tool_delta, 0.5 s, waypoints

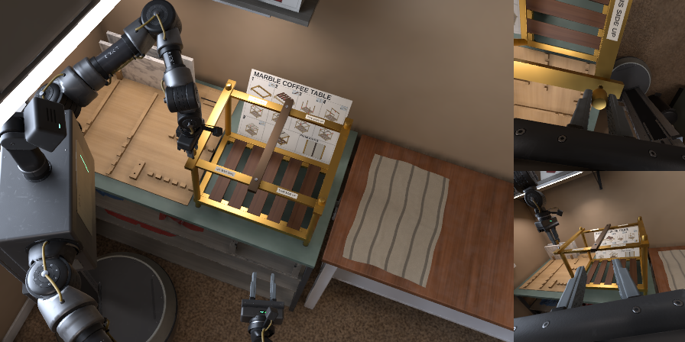R 93 1366 429, 5 14 99, 100 1 -5, 40. L -133 1435 876, -1 100 0, -34 0 -94, 23. Base. Camera 1849, 5 87 49, 100 -5 0

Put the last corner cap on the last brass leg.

R499501500 L500502518501501501477 B500500500
